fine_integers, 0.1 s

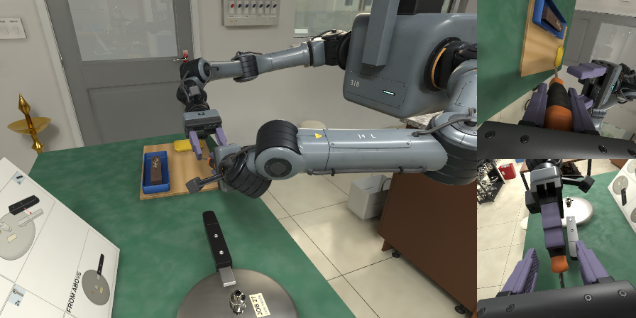R 619 16 183, 4 88 -47, 100 -4 1, 58. L 620 51 167, -4 -94 -35, -1 -35 94, 30. Base. Camera 827 649 499, -36 -81 -45, -91 41 0
61907,1572,18303,-15943,-15378,-9635,5755,62018,5058,16657,19251,-359,-284,2980,0,0,0

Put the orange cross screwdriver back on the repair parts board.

61969,3200,17404,-15970,-15368,-9647,5755,62026,5066,16683,19236,-359,-281,16,-6,-6,0
